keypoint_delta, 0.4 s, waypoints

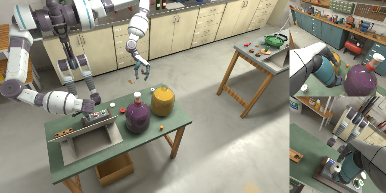R -419 1086 799, 0 100 0, -46 0 89, 22, tips 22 28 153, 22 88 155, 9 54 93. L -14 880 1003, -13 75 -65, -98 1 20, 23, tips 21 -27 154, 22 -88 155, 8 -54 93. Base. Camera 1185, 1 74 68, 100 -1 0

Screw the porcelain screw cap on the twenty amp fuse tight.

R502499501494500507502500492t500505500i501493500m500499500 L500500500496500501505500499t500500500i500500500m500500500 B500500500
